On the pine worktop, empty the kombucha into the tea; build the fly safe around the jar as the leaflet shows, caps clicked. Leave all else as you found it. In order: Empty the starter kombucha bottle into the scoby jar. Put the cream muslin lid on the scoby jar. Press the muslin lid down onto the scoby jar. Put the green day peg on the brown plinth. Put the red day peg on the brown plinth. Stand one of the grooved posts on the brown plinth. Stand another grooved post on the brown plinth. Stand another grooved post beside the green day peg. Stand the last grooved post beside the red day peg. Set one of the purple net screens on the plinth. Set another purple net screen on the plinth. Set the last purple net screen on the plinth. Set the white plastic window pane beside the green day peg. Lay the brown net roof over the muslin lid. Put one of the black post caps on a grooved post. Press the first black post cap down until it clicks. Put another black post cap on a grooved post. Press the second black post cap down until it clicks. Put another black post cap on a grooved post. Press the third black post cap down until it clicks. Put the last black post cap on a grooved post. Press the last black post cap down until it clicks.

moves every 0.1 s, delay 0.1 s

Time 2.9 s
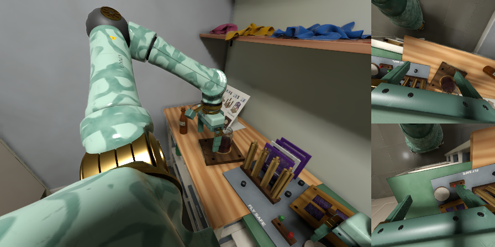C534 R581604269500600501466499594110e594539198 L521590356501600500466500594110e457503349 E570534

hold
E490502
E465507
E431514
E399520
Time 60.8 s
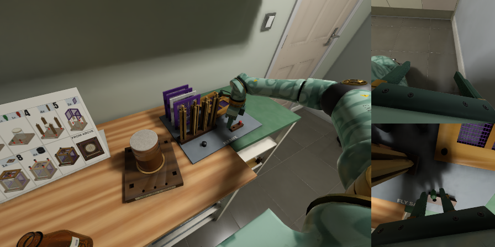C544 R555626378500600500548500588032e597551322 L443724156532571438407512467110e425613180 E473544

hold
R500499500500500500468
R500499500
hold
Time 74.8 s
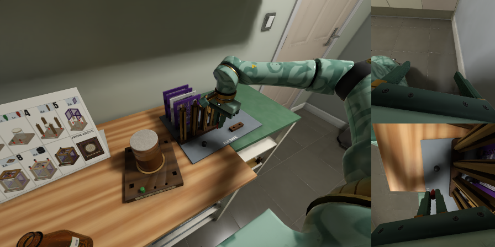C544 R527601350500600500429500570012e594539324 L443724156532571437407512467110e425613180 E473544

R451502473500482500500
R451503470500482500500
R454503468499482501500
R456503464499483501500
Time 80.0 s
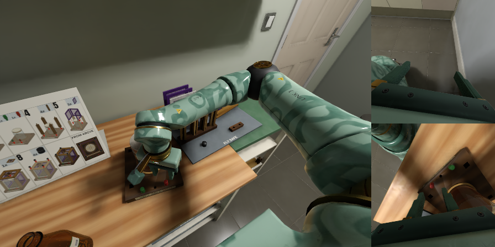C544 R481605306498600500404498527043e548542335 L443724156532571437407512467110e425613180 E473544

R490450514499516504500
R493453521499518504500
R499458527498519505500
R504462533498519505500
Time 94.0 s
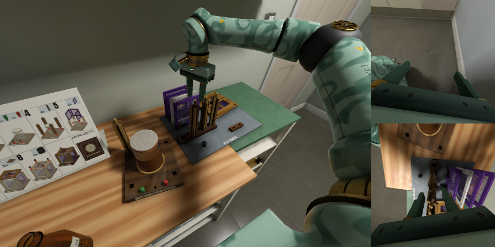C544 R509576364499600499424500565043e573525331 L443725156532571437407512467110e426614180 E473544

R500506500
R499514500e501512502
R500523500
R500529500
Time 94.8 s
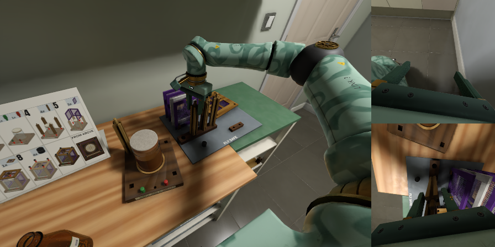C544 R509594364500600499424500566043e574535332 L443724156532571437407512467110e425613180 E473544

R500508500
hold
hold
R500499499500500500460
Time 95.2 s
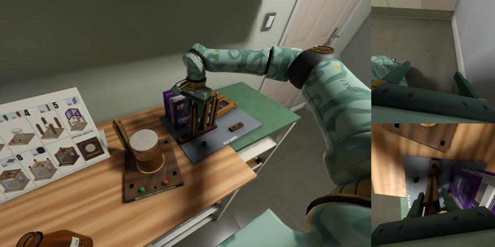C544 R509597364499600499424500566043e574536332 L443724156532571437407512467110e425613180 E473544

R500499499500500500460
R500499500500500500460
R500500500500500500490
R500500500500500500490
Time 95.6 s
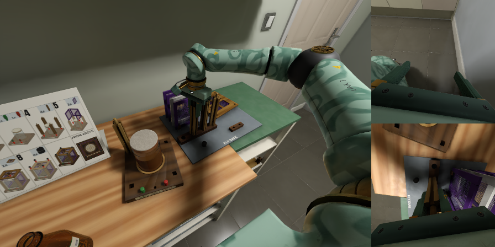C544 R509597364499600499424500566026e574536332 L443724156532571437407512467110e425613180 E473544

R501500499500500500490
hold
hold
hold
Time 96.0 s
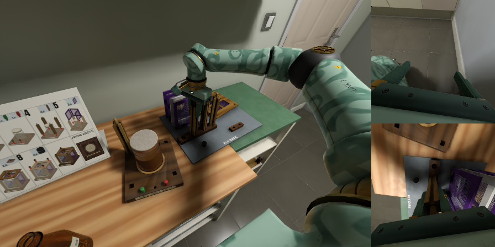C544 R509597364499600500424500566026e574536332 L443724156532571438407512467110e425613180 E473544

hold
hold
R500495500
R500490500
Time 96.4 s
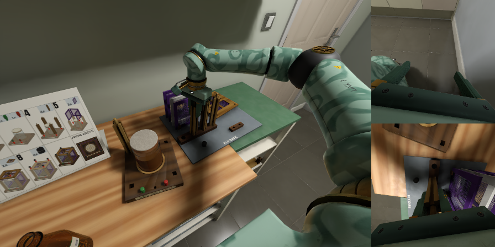C544 R509596364499600499424500566026e574536332 L443724156532571437407512467110e425613180 E473544

R500482500
R499477500501501500500
R494474498501504500500
R488475495500507500500
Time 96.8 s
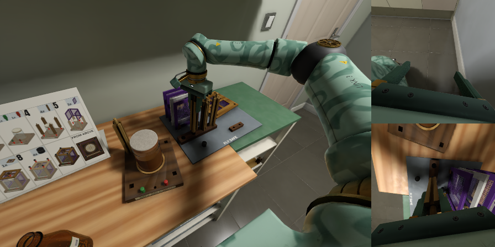C544 R508587364499600500426499567026e573532332 L443724156532571437407512467110e425613180 E473544

R479477491500511500500
R470480488500515500500
R462487486500517500500
R457495484500518500500
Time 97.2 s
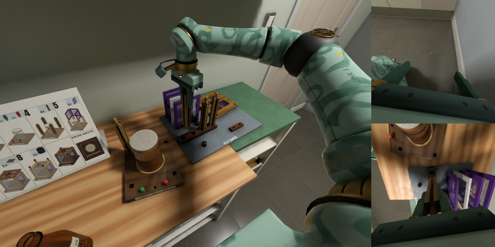C544 R496579360500600500441500581026e564528333 L443724156532571437407512467110e425613180 E473544

R460505484501517500500
R465511485501517501500
R474515488500515501500
R480517491500512501500
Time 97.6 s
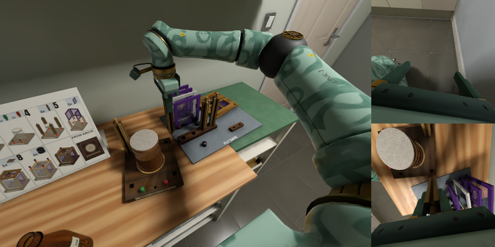C544 R481583354500600500463500593026e551531334 L443724156532571438407512467110e425613180 E473544

R487516494500508500500
R493514496500505500500
R498510498
R500507499
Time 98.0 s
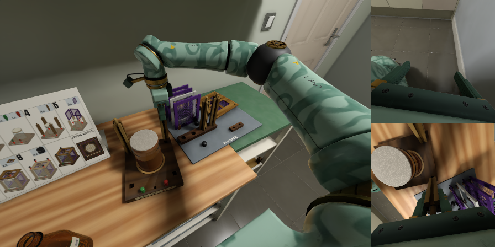C544 R477590352499600500471500596026e548535335 L443724156532571437407512467110e425613180 E473544

hold
R500501500
hold
hold
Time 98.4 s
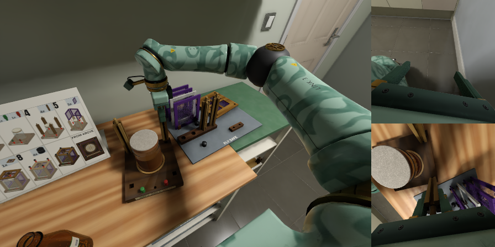C544 R477591352499600500471500596026e548535335 L443724156532571437407512467110e425613180 E473544

hold
hold
hold
hold
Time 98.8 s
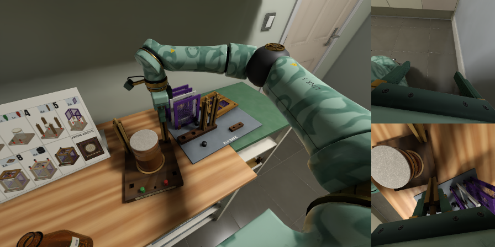C544 R477591352499600500471500596026e548535335 L443724156532571437407512467110e425613180 E473544

R500503499
R500506498
R500507498
R501506499
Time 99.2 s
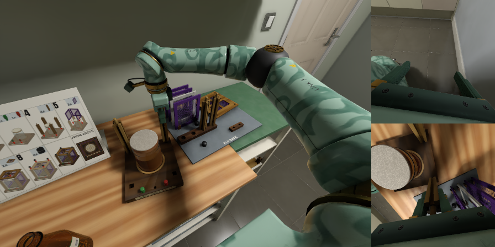C544 R477593352499600500471500596026e548537335 L443724156532571437407512467110e425613180 E473544

R501505500
R500506500
R500507500
R500507500
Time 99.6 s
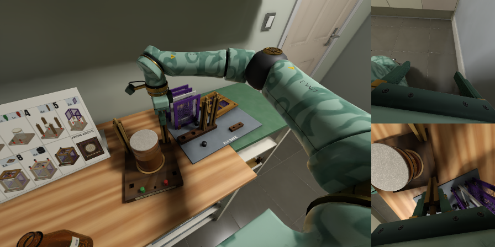C544 R477595352499600500471500596026e548538335 L443724156532571438407512467110e425613180 E473544

R500506500
hold
hold
R500507499
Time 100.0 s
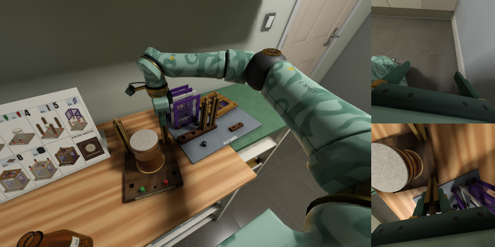C544 R477595352499600500471500596026e548538335 L443725156532571438407512467110e425613180 E473544

R500510499
R500512499
R501512499
hold
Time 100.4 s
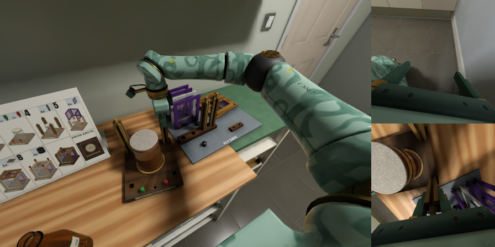C544 R477597352499600501471499596026e548539335 L443725156532571438407512467110e425613180 E473544

R500508499
hold
hold
hold
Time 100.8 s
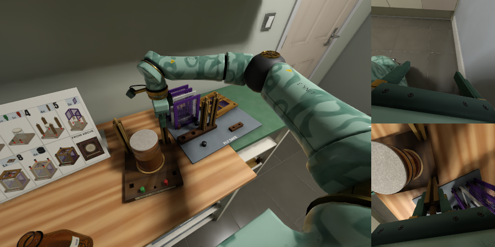C544 R477597352499600501471499596026e548539335 L443725156532571438407512467110e425613180 E473544

R500503500
R500498500
R500497500
hold
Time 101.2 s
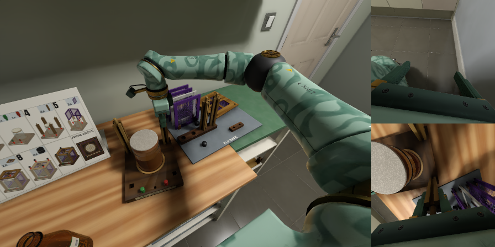C544 R477597351500600500471500596026e548539335 L443724156532571437407512467110e425613180 E473544

hold
R500498499
R500499500500500500517
hold
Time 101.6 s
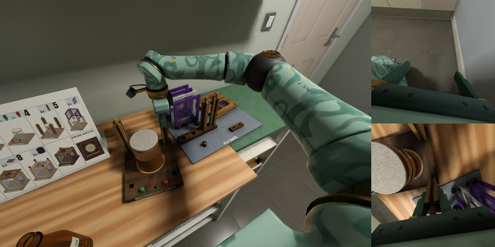C544 R477597352499600500471500596027e548539335 L443724156532571437407512467110e425613180 E473544

hold
R501500499
hold
hold
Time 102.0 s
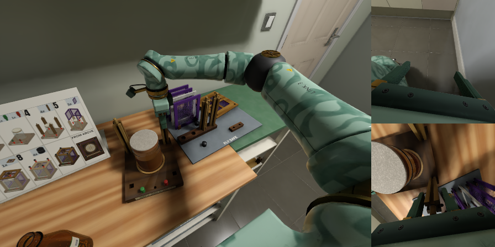C544 R477597352499600500471500596043e548539335 L443724156532571437407512467110e425613180 E473544

hold
R500495500
R500489500
R500479500
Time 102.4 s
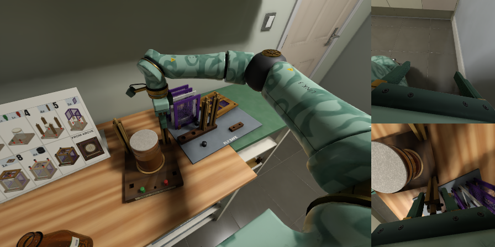C544 R477595352499600500471500596043e548538335 L443724156532571438407512467110e425613180 E473544

R500471500
R500466500
R500465500
R502469501500499500500
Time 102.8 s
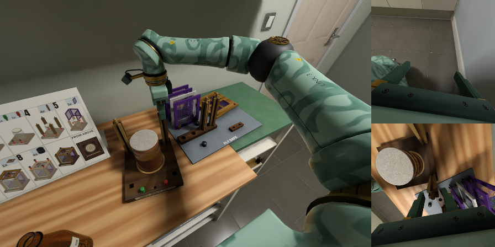C544 R477582352499600500471500596043e548530334 L443724156532571437407512467110e425613180 E473544

R506473502500497500500
R515475506500492500500
R524476511500487500500
R533479515500483500500
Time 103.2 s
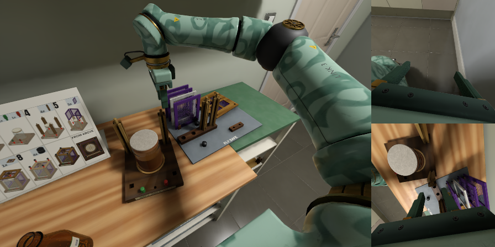C544 R482572353499600500463499593043e550525333 L443724156532571437407512467110e425613180 E473544

R538483518500482500500
R542489520499481500500
R545494521499481499500
R545500521500481499500
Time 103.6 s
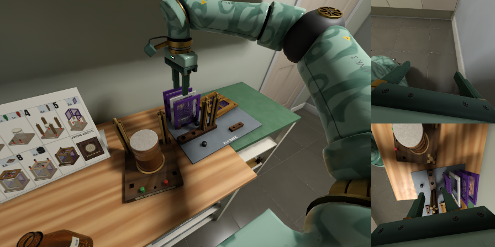C544 R500566362499600500437500577043e566519331 L443724156532571438407512467110e425613180 E473544

R543505520500482500500
R537511516500483500500
R530516512500485499500
R522518509500488499500
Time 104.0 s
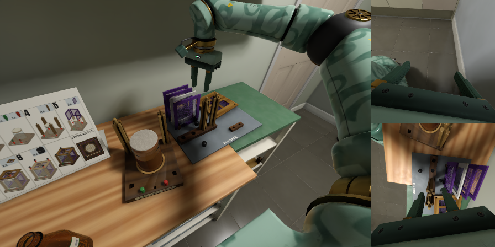C544 R516570369499600500420499559043e576521329 L443724156532571438407512467110e425613180 E473544

R516517506500492500500
R509512503500495500500
R504509501
hold
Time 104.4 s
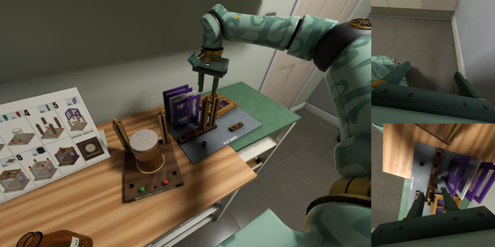C544 R521576371499600499415500552043e579524329 L443724156532571438407512467110e425613180 E473544

R500501500
hold
hold
hold
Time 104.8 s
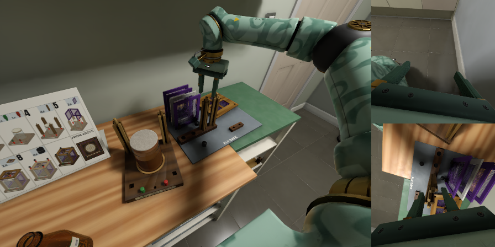C544 R521576371499600499415500552043e579524329 L443724156532571437407512467110e425613180 E473544

R500506500501500500500
R500514500
R500523500
R500529500
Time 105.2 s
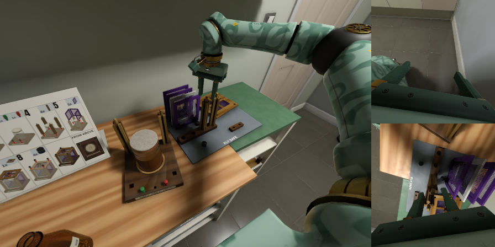C544 R521582371499600500415499552043e580527329 L443724156532571438407512467110e425613180 E473544

R500532499
R500531499
R500524499
R500516499
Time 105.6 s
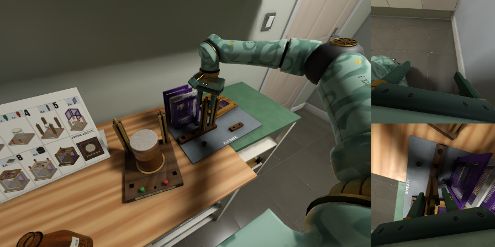C544 R521594371500600500415500552043e580533330 L443724156532571437407512467110e425613180 E473544

R500508500
hold
hold
R500499499500500501460
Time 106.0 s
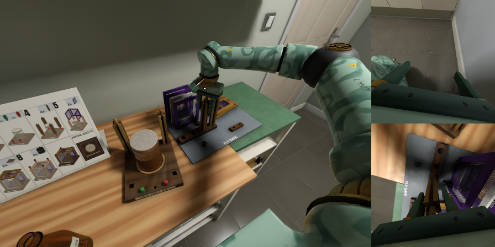C544 R521597371499600500415499552043e580534330 L443724156532571437407512467110e425613180 E473544

R500499499500500500460
R501499500500500500472
hold
hold
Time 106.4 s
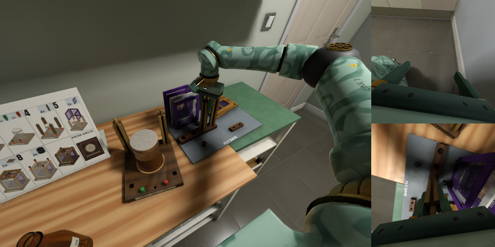C544 R521597371499600500415499552026e580534330 L443724156532571437407512467110e425613180 E473544

hold
hold
R500494499
R500489499
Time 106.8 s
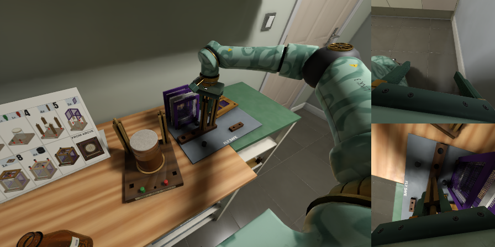C544 R521596371499600500415499552026e580534330 L443724156532571437407512467110e425613180 E473544

R500483500
R499480499
R497481495500501500500
R493485489500503500500
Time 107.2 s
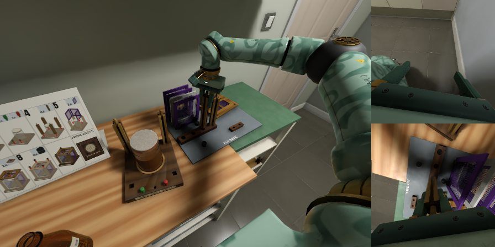C544 R520589371499600500415499553026e581530330 L443724156532571437407512467110e425613180 E473544

R487487479500505500500
R480486469500507500500
R475485460500508500500e495496501
R472485455500509500500e490498503
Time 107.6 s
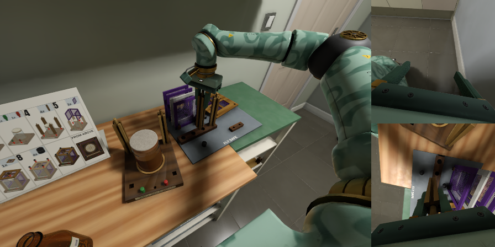C544 R512583359499600501420499561026e580528330 L443724156532571437407512467110e425613180 E473544

R471486453499510500500
R470487453499511500500
R469488453499513500500
R469490453500514500500
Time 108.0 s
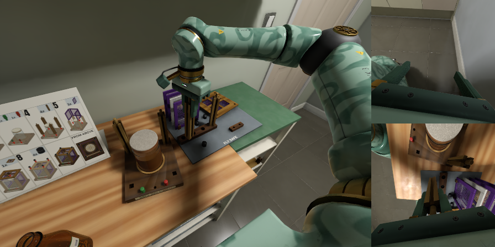C544 R500577339500600501431499573026e572526331 L443724156532571438407512467110e425613180 E473544

R469492452500515500500
R468495453499516500500
R467498455499518500500
R465501457500518500500
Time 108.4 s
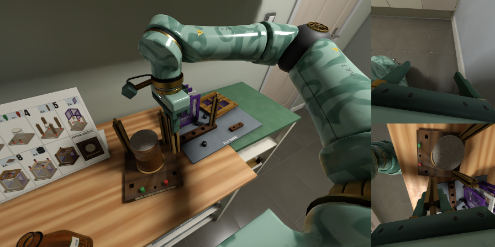C544 R486575320500600501451500587026e557526334 L443724156532571437407512467110e425613180 E473544

R460505462500516501500
R455509468499513501500
R452513477499509501500
R452516484500505501500
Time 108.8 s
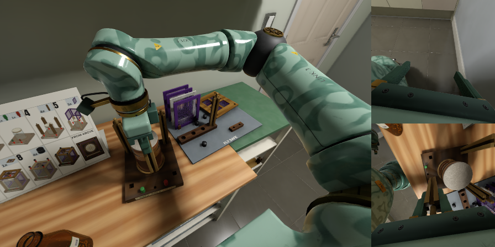C544 R468579306500600500468500595026e536529332 L443724156532571437407512467110e425613180 E473544

R458518490
R466518493
R476518496
R486516498500501500500
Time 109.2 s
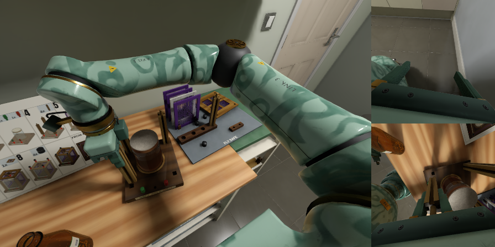C544 R454586303500600500470500595026e522533328 L443724156532571438407512467110e425613180 E473544

R494513500
R499509501
hold
hold
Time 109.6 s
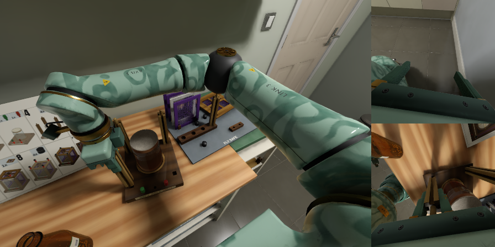C544 R452590303500600500471500596026e520536327 L443724156532571437407512467110e425613180 E473544

hold
hold
hold
hold
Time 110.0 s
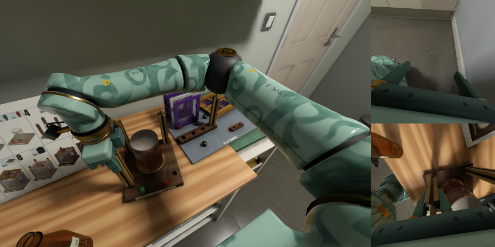C544 R452590303500600500471500596026e520536327 L443724156532571437407512467110e425613180 E473544

hold
R499503500
R498507500
R499507500
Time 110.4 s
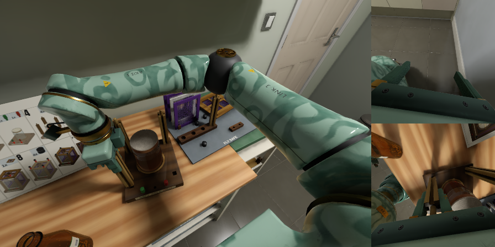C544 R451592303500600500471500596026e520536327 L443724156532571438407512467110e425613180 E473544

R500506500
R501506500
R501506499e500508500
R500506499
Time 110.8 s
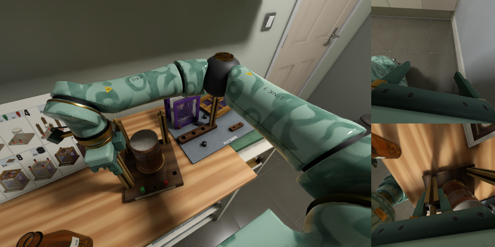C544 R451594303500600500471500596026e520538327 L443724156532571437407512467110e425613180 E473544

R500508500
R500507500500500500500
hold
hold
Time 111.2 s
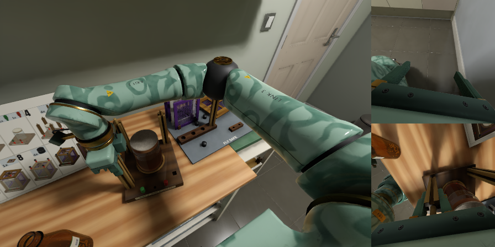C544 R451596303500600500471500596026e519540327 L443725156532571438407512467110e425614181 E473544

R500507500
R500510500
R500512499
R500512499
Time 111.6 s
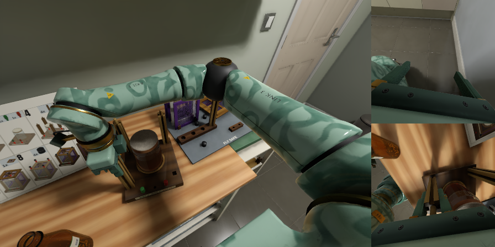C544 R451597303500600500471500596026e519541327 L443725156532571438407512467110e425614181 E473544

R500510500
hold
hold
hold
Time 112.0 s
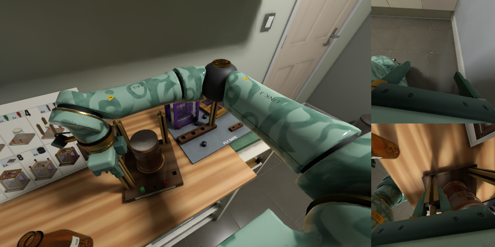C544 R451598303500600500471500596026e519541327 L443725156532571438407512467110e425614181 E473544

hold
R501503500
R501498501
R501497501
